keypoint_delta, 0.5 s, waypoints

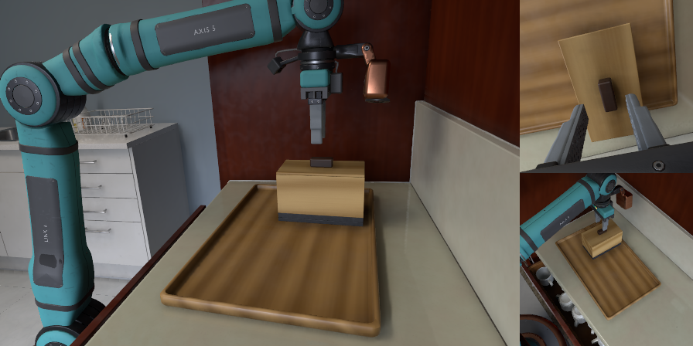R 105 138 662, 0 100 0, 27 0 96, 42. Camera 311, -2 30 95, 100 6 0

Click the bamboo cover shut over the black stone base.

R466452502483500435519501566
